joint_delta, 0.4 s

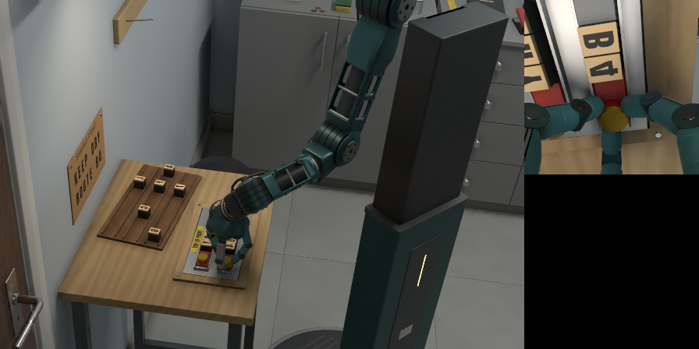R joints -97 11 81 -40 -91 -91, 108 368 35, 0 0 -100, -99 -12 0, 20, tips 0 -17 151, 16 9 151, -17 10 151. Torso joints 837. Base. Camera -946 1174 1239, 62 -53 -58, -61 -79 7

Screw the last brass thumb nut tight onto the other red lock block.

R508546433519392665485t500517491i476487485m525487484 B500500500
